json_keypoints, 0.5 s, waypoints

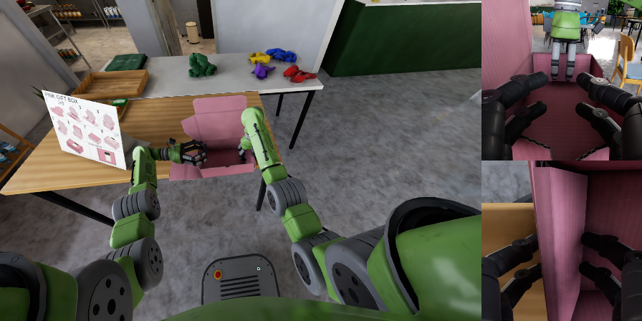R 600 -115 828, 7 0 -100, -3 100 0, 37, tips 18 -25 147, 18 28 147, -18 27 147, -18 -25 146. L 594 101 896, 3 -100 -9, -100 -3 -1, 28, tips 19 22 147, 18 -22 146, -18 -25 147, -18 24 147. Base. Camera 106 -8 1468, 59 -7 -80, -12 -99 0
{"right": {"points": [591.8, -115.8, 947.9, 600.5, -143.8, 828.1, 599.0, -86.9, 828.2], "thumb": [18.4, -25.1, 146.6], "index": [18.4, 27.8, 147.3], "middle": [-18.4, 26.9, 147.1], "ring": [-18.4, -25.0, 146.3]}, "left": {"points": [590.2, 220.7, 907.0, 569.5, 100.6, 896.1, 617.8, 102.0, 896.4], "thumb": [18.6, 22.3, 146.6], "index": [18.4, -21.9, 146.2], "middle": [-18.4, -24.6, 146.9], "ring": [-18.4, 24.1, 146.8]}, "base": [0.0, 0.0, 0.000]}

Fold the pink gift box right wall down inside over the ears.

{"right": {"points": [589.6, -117.5, 949.6, 598.3, -143.9, 829.9, 596.9, -90.7, 829.9], "thumb": [18.4, -25.4, 146.7], "index": [18.4, 23.7, 146.3], "middle": [-18.4, 25.8, 146.9], "ring": [-18.4, -25.5, 146.3]}, "left": {"points": [584.1, 216.9, 892.6, 562.9, 96.7, 885.4, 609.9, 97.7, 884.8], "thumb": [18.6, 22.5, 145.9], "index": [18.4, -20.2, 145.8], "middle": [-18.4, -23.4, 147.0], "ring": [-18.4, 22.0, 146.4]}}
